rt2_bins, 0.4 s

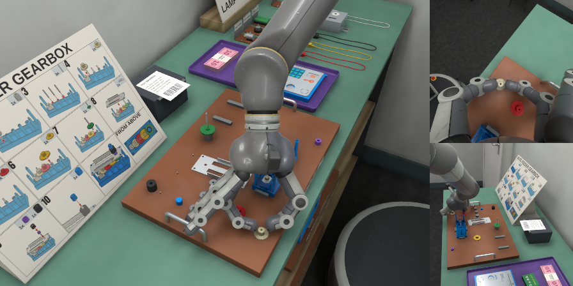R 296 545 42, -40 47 -79, 72 69 6, 13, tips 0 -19 158, 30 124 157, 0 17 160, -30 125 157. Camera 82 857 624, 51 -50 -70, -73 -68 -5

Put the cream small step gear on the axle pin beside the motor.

0 128 127 124 128 128 128 235 128 130 128 128 128 128 128 126 128 128 128 128
